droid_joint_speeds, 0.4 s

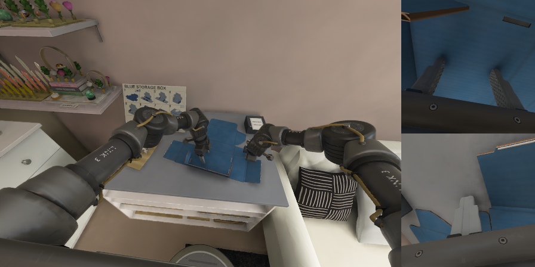R joints 79 20 -118 74 -47 -27 66, 655 -221 15, 46 -10 -88, -86 19 -47, 0. L joints 78 -4 -118 41 -55 21 42, 609 35 16, -4 -20 -98, 98 -21 0, 70. Torso joints 804. Base. Head 6 45. Camera 123 9 693, 70 8 -71, 11 -99 0

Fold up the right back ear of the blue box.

[0.00, -0.04, 0.01, -0.03, -0.02, 0.01, 0.02, 1.00, 0.00, 0.00, 0.00, -0.01, 0.00, 0.01, 0.00, 0.37, 0.001, 0.000, 0.000, -0.003, 0.00, 0.00]
